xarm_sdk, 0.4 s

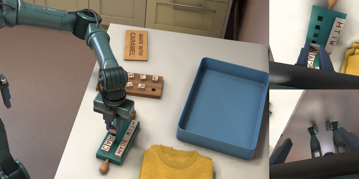R 412 57 324, 0 0 -100, 0 -100 0, 110. L 451 405 64, 0 0 -100, 85 53 0, 21. Camera 1152 -94 1120, -54 44 -72, 60 80 4
right.set_servo_cartesian([412.5, 57.0, 324.5, -180.0, 0.0, 0.0])
right.set_gripper_position(850)
left.set_servo_cartesian([450.5, 404.7, 63.6, 179.9, 0.1, 121.8])
left.set_gripper_position(166)

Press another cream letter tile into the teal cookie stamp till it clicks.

right.set_servo_cartesian([412.5, 57.1, 324.5, -180.0, 0.0, 0.0])
left.set_servo_cartesian([450.6, 404.5, 52.1, 179.9, 0.1, 121.8])
left.set_gripper_position(89)
